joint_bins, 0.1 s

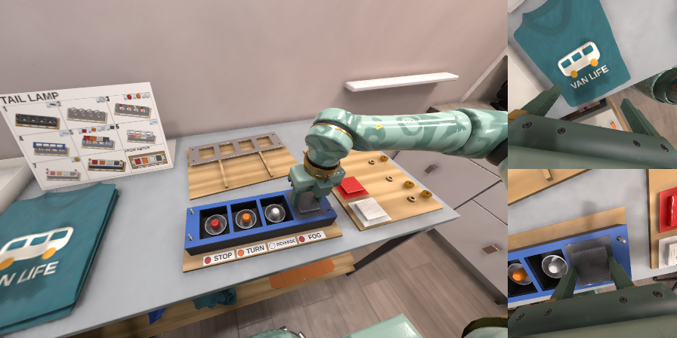R joints 105 56 -94 130 -126 105 43, 417 -218 864, 1 0 -100, -4 -100 0, 55. L joints 112 83 -77 110 152 -140 41, 424 445 994, 0 0 -100, -66 -75 0, 110. Torso joints 211. Base. Head -14 46. Camera 202 -20 1245, 68 -17 -72, -25 -97 0

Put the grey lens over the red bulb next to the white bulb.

128 128 128 128 128 128 128 162 128 128 128 128 128 128 128 255 128 128 128 128 128 128
